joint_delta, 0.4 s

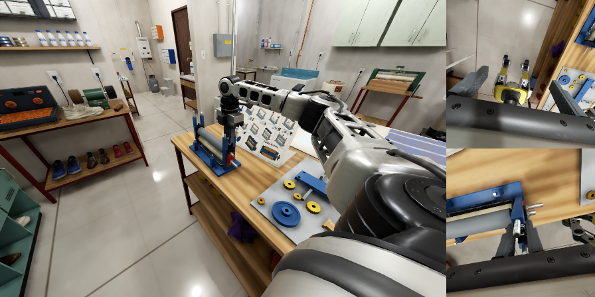R joints 88 59 -81 73 87 -97 107, 503 -420 177, -1 0 -100, -100 6 0, 19. L joints 151 -5 -127 42 -22 113 -139, 404 15 531, 0 0 -100, 0 -100 0, 110. Torso joints 463. Base. Head -40 34. Camera 108 -57 494, 63 -53 -56, -64 -77 0

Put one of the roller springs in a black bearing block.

R481502499503497519501497 L500500500501500500500500 B500500500
